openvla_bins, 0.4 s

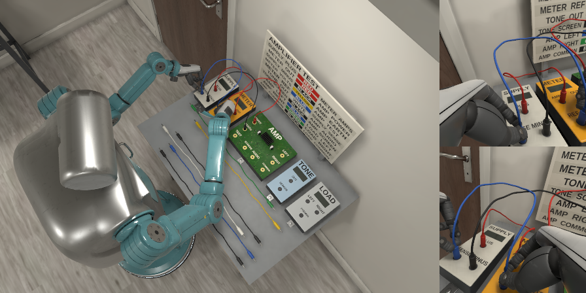R -5 -153 1422, -36 -7 93, 74 -63 24, 0, tips 17 38 125, 17 55 126, 6 44 66. L -79 -249 1459, 38 66 65, -73 64 -24, 0, tips 17 -36 125, 16 -53 126, 6 -45 66. Base. Camera 1348, 0 -36 -93

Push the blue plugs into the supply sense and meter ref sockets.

129 127 117 127 129 128 13 128 119 129 127 138 129 128 127 133 127 123 119 128 127 128 16 127 137 129 126 115 129 128 129 133 128 128 128
